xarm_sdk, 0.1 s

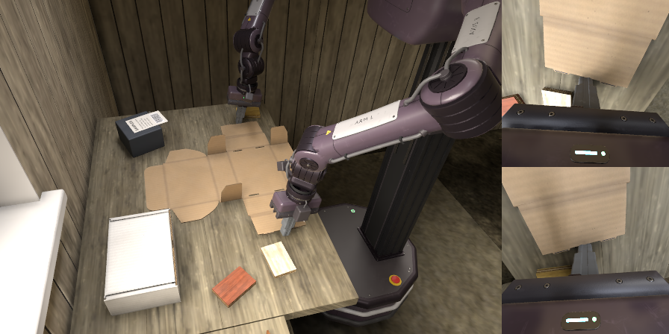R 449 -253 815, 19 -2 -98, 98 -9 20, 0. L 444 252 815, 20 3 -98, -97 -10 -20, 0. Base. Camera 686 805 1565, -19 -72 -67, -97 25 1
right.set_servo_cartesian([449.2, -252.8, 815.1, 168.7, 0.4, 84.9])
right.set_gripper_position(0)
left.set_servo_cartesian([443.8, 252.3, 815.2, -168.5, 0.5, -84.1])
left.set_gripper_position(0)
base.move(0.0, 0.0, 0.0)

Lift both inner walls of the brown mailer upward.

right.set_servo_cartesian([449.0, -243.0, 822.2, 172.0, -0.7, 84.3])
left.set_servo_cartesian([444.9, 242.7, 822.8, -171.8, -0.8, -83.4])
left.set_gripper_position(8)
base.move(0.1, 0.1, 0.0)
